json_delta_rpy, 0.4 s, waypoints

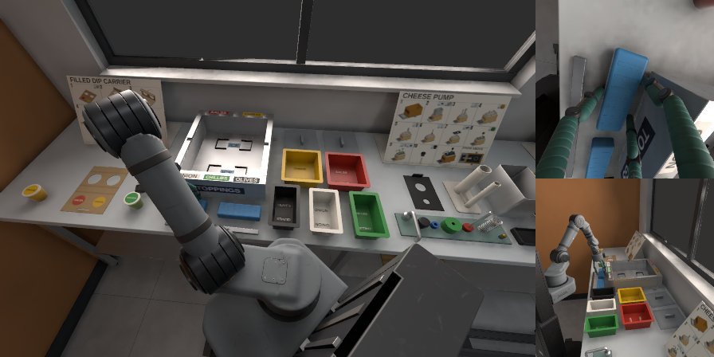R 538 48 24, 13 -15 -98, 98 18 10, 82. Base. Head -42 52. Camera -4 118 740, 46 -41 -79, -67 -74 0

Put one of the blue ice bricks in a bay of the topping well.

{"arm": {"position": {"x": 0.5, "y": -0.1, "z": 48.5}, "rotation": {"roll": -0.1, "pitch": 0.0, "yaw": 0.0}, "grip": 0.57}, "base": {"forward": -0.2, "left": -0.2, "turn_left": 0.0}, "head": {"pan": -0.1, "tilt": 0.0}}
